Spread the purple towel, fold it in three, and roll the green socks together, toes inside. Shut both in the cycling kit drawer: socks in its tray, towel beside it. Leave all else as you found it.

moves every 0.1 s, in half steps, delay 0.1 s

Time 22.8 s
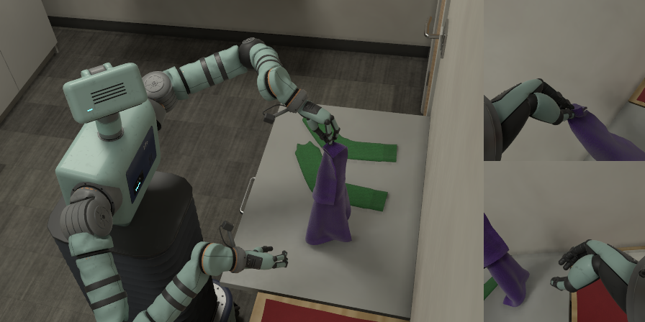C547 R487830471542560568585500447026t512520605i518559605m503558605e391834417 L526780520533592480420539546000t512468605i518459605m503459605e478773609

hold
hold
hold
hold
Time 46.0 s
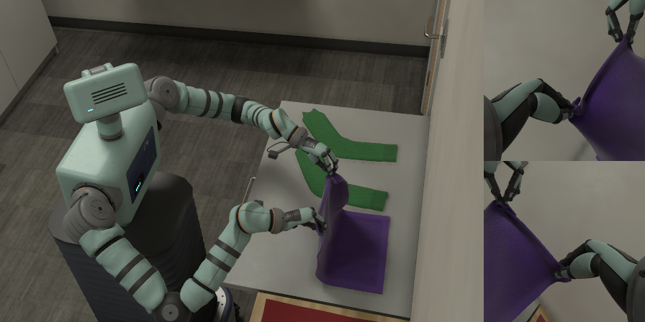C547 R514824483555583505583445507000t513533606i519544606m504544607e422825430 L526823530545584469431555548000t512467604i518460605m503460605e463832614

R433572517499500515500e463538498 L433574517510500514500
R433572517497500516500e464538500 L433574517510500514500
R433574517497500516500e461538502 L433576517511500512500
R434572520499500515500e461536504 L432574519509500511500
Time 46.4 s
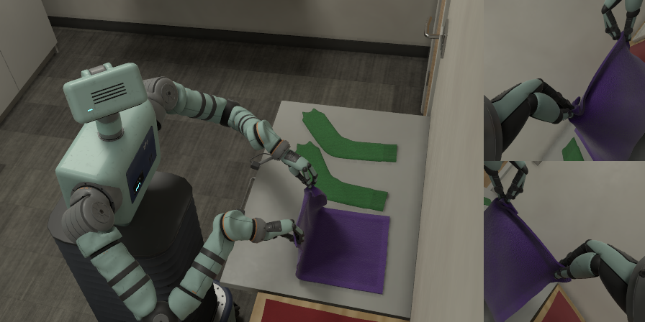C547 R499840487546589503589454508000t513533606i519544606m504544607e413834429 L512840534537589474427545551000t512467604i518460605m503460605e453840620

R434570520499500515500 L432574519508500513500
R433572517499500516500 L432572519510500514500
R433572517499500516500 L433572517510500514500
R433570517499500516500 L433572517511500512500
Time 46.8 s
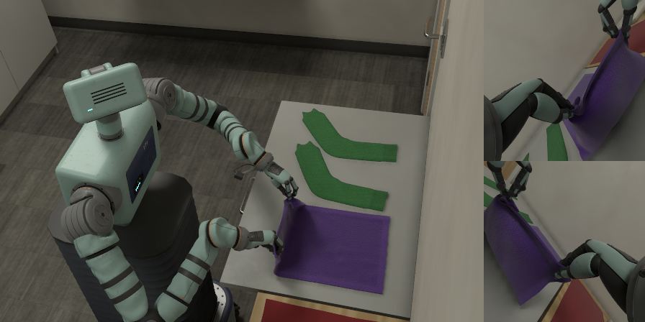C547 R484857491535593503593465508000t513533606i519543606m504544607e403842430 L497857539529594480423535553000t512466604i518460605m503460605e441846625

R437568517499500515500 L435570518509500511500
R442562516500498513500e463518504 L439564517509500511500e456508519
R447552514499498510500e468512502 L447554514508500509500
R454544510499500510500i496476487 L454546512506500508500
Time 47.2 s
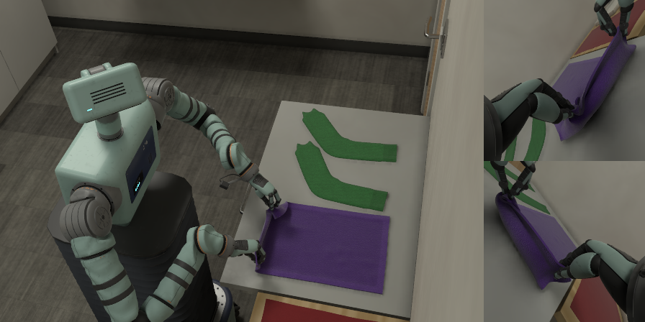C547 R470872495526597502596474509000t513533606i519543606m504543607e393849432 L483872542521597486421526555000t512466604i518460605m503460606e429850629

R461536508499500508500 L460538512504500506500
R468530508500500506500 L467530510504500506500
R479516506 L479516506
L492504504
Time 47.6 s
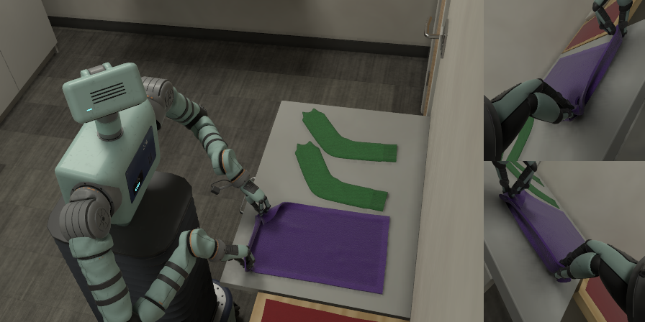C547 R462881497521598502597479508000t513533606i519543606m504543607e387851434 L475880544517598488420520556000t512466604i518460605m503460606e422852631

hold
hold
Rt505538480 Lt505469483i496522487
Rt503526488i498486493m500494495 Lt504479490i498512494m501504497
Rt501502497i499504499m499508498 Lt502501498i499494500m501490499
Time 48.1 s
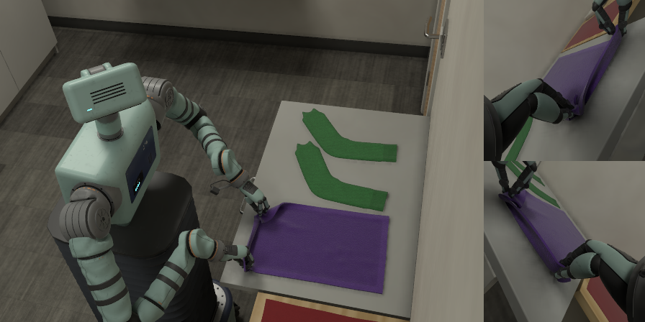C547 R462881497520598502597479508000t513533606i518544606m504543607e386852434 L475881544516598488420520556000t512466604i518460605m503460606e421852631

Rt501485499i500517500m499516500 Lt501517500i500480500m500480500
Rt501481499i502517500m500513499 Lt501520501i500480500m501482500
Rt500482499i501516499m500513500 L500498500t501519500i500481498m501483499
Rt500491499i501507499 Lt501508500i499487498m501489499
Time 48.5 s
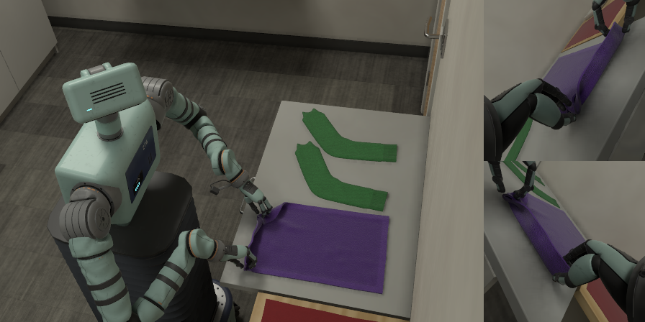C547 R462881497520598502598479508020t513524605i517557606m503556606e386852434 L475881545516598489420520556022t512478604i518444605m503443605e421852631

Rt500498500i500502500m500504500 Lt500501500i499491499m501493499
hold
Ri500499500 Li499499500m501500500
Li499501501m501502500
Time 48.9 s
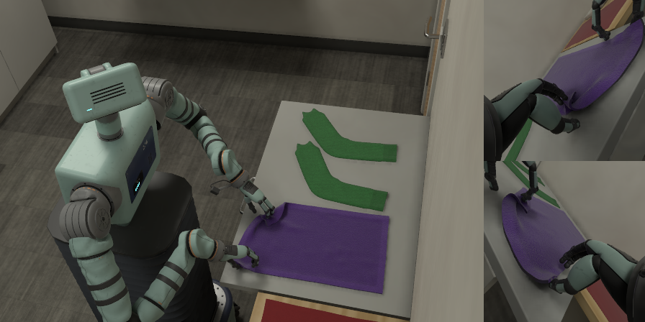C547 R462881497520598502598479508035t513516604i518563605m504563605e386852434 L475881545516598489420520556041t513485604i518431604m503431604e421852631

Li499502501m501503500
Li499503501m501504500
Li499503501m501504501
Li499503501m500504501
Li499503500m500504500
L497496501499500497500
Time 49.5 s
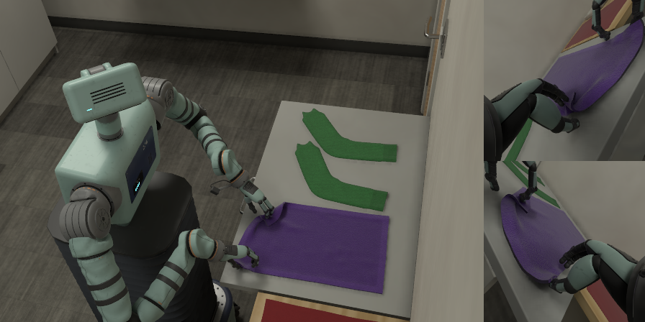C547 R462881497520598502598479508034t513516605i518563605m504563605e386852434 L475881545516598489420520556036t513484604i518436606m503436606e421852631

R491492501501500490500 L490490503494502492500m501503499
R482484504501500479500 L482484504491500484500i500501500
R477470505501500473500 L477472507484500478500
R478460503501500471500e468498489 L478460507482500477500
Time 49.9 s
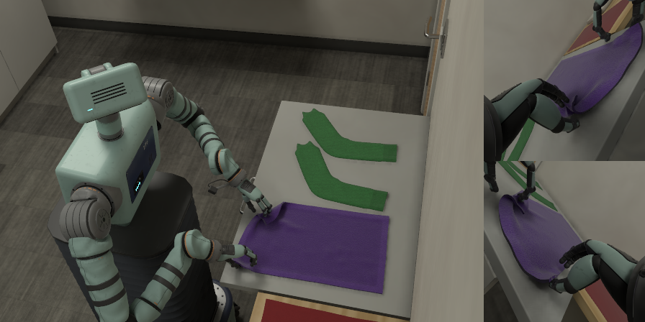C547 R460878497530595502595470508034t513516605i518563605m504563605e381852433 L473878545525595483422530555034t513484605i518438605m504438605e414851635

R491448501501500477500e487494489 L490448503487500481500
R505442498503500486500e506496494 L504442499493500489500i499499501
R507462498e508498496 L507462498496500494500
L503486499499500497500m501500500
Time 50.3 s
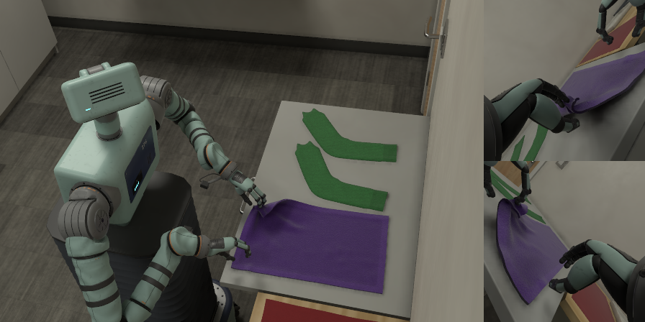C547 R459868497543590504590456508034t513516605i518563605m504563605e380851432 L472868545535590476426543552033t513484605i518438605m504438605e412850636

Li500499500
hold
Li500499499
Lm500500499
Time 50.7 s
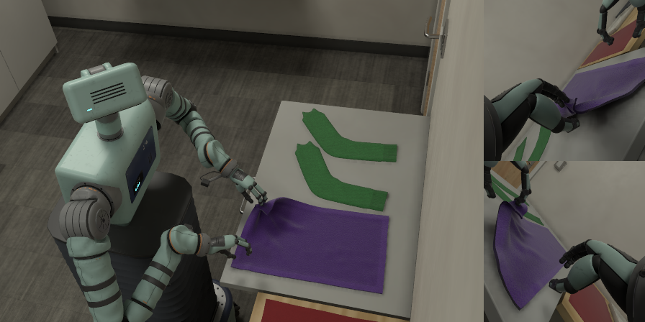C547 R460867498544590504590456508034t513516605i518563605m504563605e380852432 L472867545536590475426544552034t513484605i518438606m504438605e412850636

hold
Li499499500
R498496499
Lm500500501
hold
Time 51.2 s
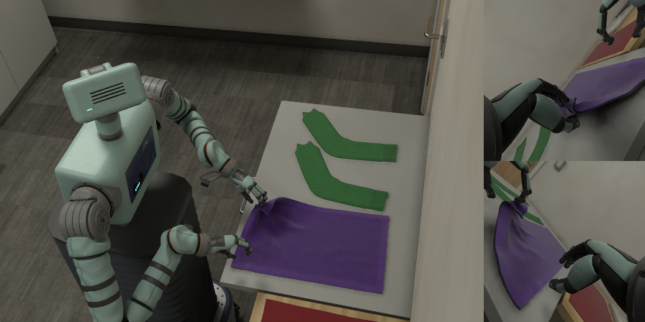C547 R460867497544590504590456508034t513516605i518563605m504563605e380851432 L472867545536590475426544552035t513484605i518437605m503437605e412850636

L497498501
L493504514504504506500m500501500
L490510530509510511500
L486516542514516515500i499501500
L481520549515518518500
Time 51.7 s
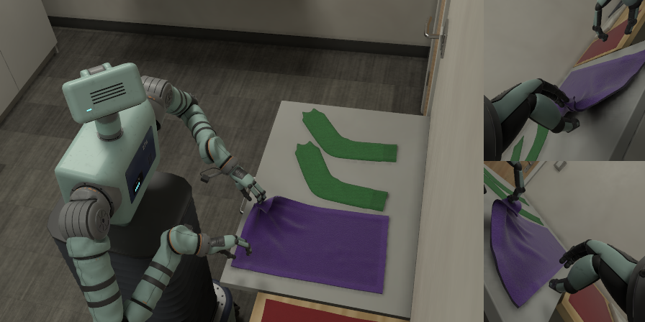C547 R460867497544590504590456508034t513516605i518563605m504563605e380851432 L471869550529593478427537558035t513484605i518437605m503437605e414846641

L480524546512514515500
L480526540508508509500
L481528536502504505500i500501500
L483526530501502503500
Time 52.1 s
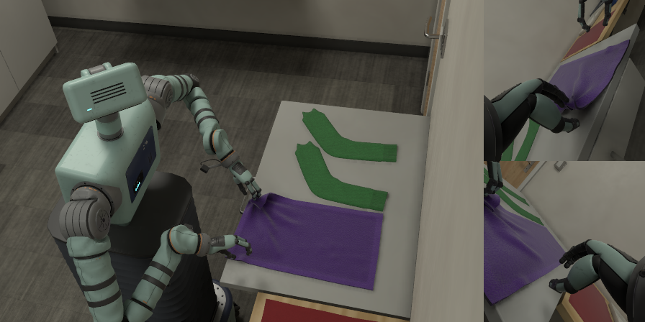C547 R460867498544590504590456508034t513516605i518563605m504563605e380851432 L466875560519597483430526566034t512484605i517437605m503438605e416834651

L488516517
L494504504
Lm501499500
hold
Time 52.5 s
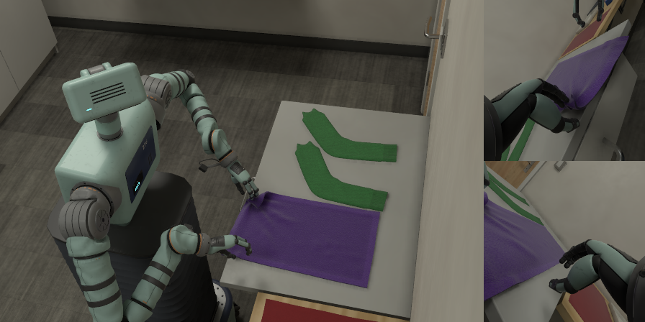C547 R460867497544590504590456508034t513516605i518563605m504563605e380851432 L465879563518597483430525567034t512484605i518437605m503438605e413831654

hold
Li500502500
L498496499
L501496498
hold
Li499502499
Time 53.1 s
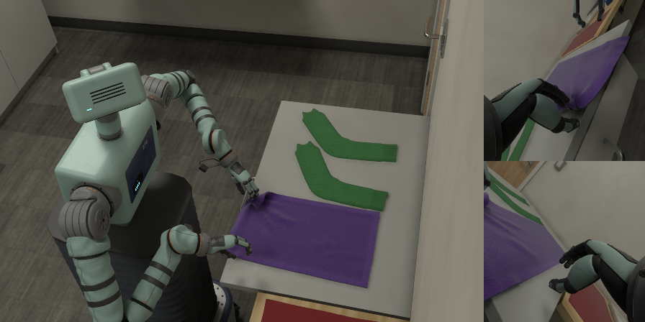C547 R460867498544590504590456508034t513516605i518563605m504563605e380851432 L465879563518597483430525567034t512484605i518437606m504438605e413831654

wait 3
Li500499501
Lt500505501i499493502m500507496
Lt500514501i497484501m500520483
Lt500522500i495478499m501524469
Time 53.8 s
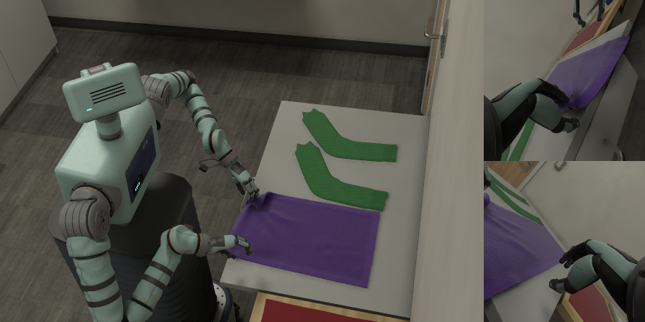C547 R460867497544590504590456508034t513516605i518563605m504563605e380851432 L465879563518597483430525567036t512485605i518436606m504439605e413831654

Lt500521498i496481497m502516466
Lm501506479
Lm500501489
Lm500501495
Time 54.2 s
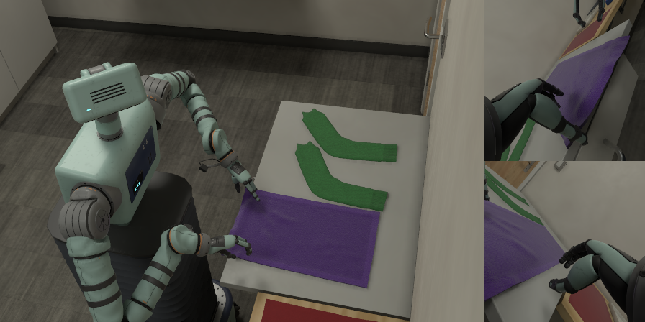C547 R460867497544590504590456508034t513516605i518563605m504563605e380851432 L465879563518597483430525567059t512509604i513412604m505463567e413831654

Lm500500496
hold
Lm500500499
Li501500500m500500507
Li503500500m499494525
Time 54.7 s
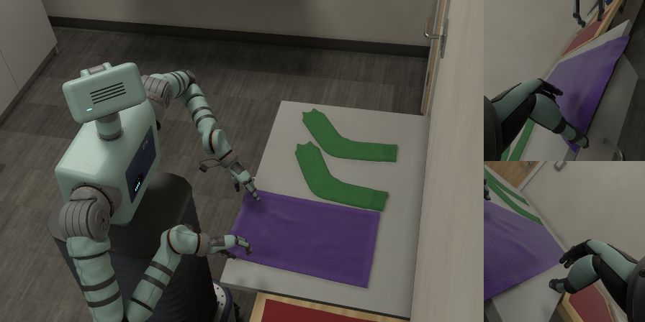C547 R460867497544590504590456508034t513516605i518563605m504563605e380851432 L465879563518597483430525567061t512510603i513411604m505463562e413831654

Li504500500m498472539
Li504499500m499454533
Lm500458517
Lm500474504
